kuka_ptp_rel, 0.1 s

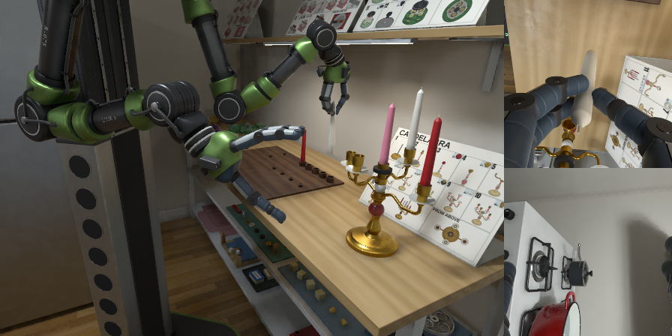R joints 10 -36 141 -1 -63 1, 437 -285 342, 97 -18 -14, 14 -2 99, 126, tips 0 -75 146, 12 74 147, -12 74 147. L joints 7 9 125 -20 -99 -156, 502 314 344, 1 -1 -100, 76 65 0, 4, tips 0 11 145, 12 -8 146, -12 -13 147. Torso joints 816. Base. Camera 504 -754 535, -23 90 -36, 97 25 0

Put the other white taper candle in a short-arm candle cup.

L: PTP_REL {A1 -2.69, A2 1.77, A3 -0.23, A4 0.06, A5 -1.71, A6 -0.34}
L: GRIP(0.0)
